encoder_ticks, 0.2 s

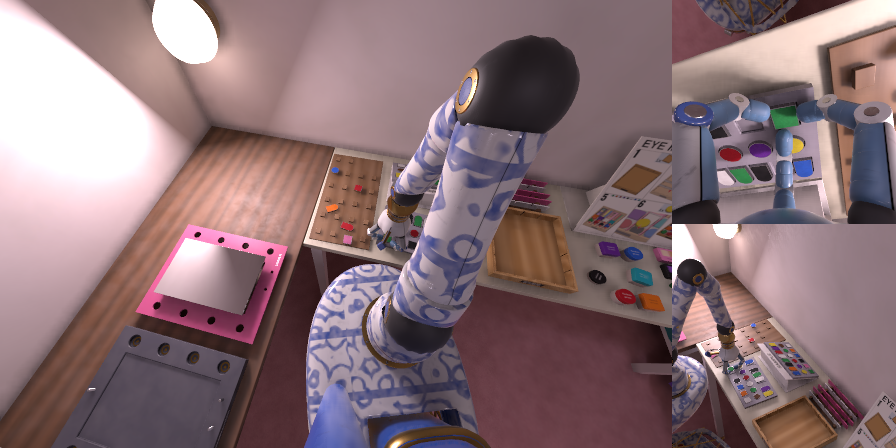R joints 19 23 9 143 -15 14 -20, 332 -49 14, 0 0 -100, 91 42 0, 28, tips 0 -24 133, 19 11 132, -17 10 132. Torso joints 474. Base. Camera 6 145 720, 49 -4 -87, -9 -100 0
2261,2309,2152,3680,1874,2210,1815,28,0,-24,133,19,11,132,-17,10,132,474,0,0,2048

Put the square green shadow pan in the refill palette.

2270,2288,2167,3683,1884,2230,1810,35,0,-28,133,23,13,132,-22,13,132,474,0,0,2048
